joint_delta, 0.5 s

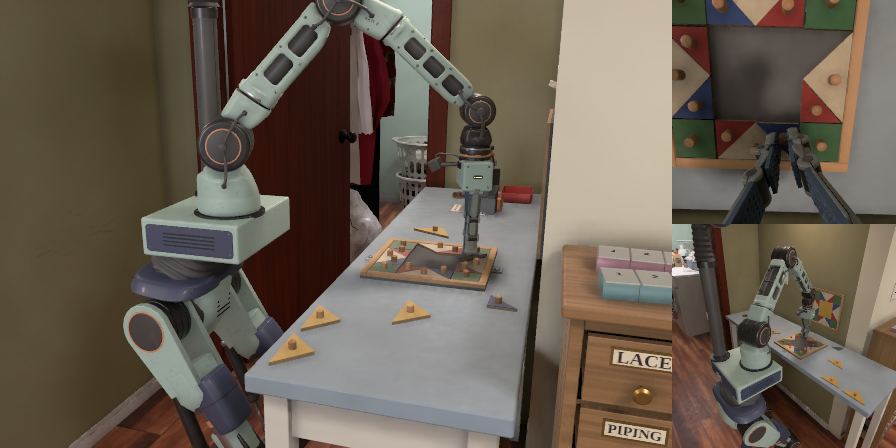R joints -20 35 -3 98 2 47 -1, 518 153 46, 0 0 -100, -28 96 0, 11. Torso joints 337. Base. Camera 668 -1214 461, -30 92 -27, 95 31 0

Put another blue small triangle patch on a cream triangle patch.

R500510501500500489500489
